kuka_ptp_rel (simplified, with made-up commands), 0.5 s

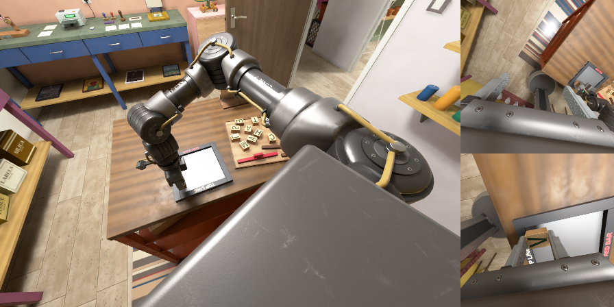R joints 92 16 -111 108 -70 -4 -69, 446 -118 924, 0 0 -100, 94 -34 0, 43. L joints 137 6 -142 61 -80 61 127, 584 238 1314, 1 0 -100, 0 -100 0, 110. Torso joints 800. Base. Head -43 53. Camera 88 -50 1491, 45 -41 -79, -68 -73 -1

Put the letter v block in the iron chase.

R: PTP_REL {A1 -2.25, A2 -0.69, A3 -0.89, A4 -1.76, A5 1.01, A6 -1.88, A7 -1.05}
R: GRIP(33.7)
L: PTP_REL {A1 0.02, A2 0.07, A3 0.05, A4 0.07, A5 0.00, A6 -0.06, A7 0.02}
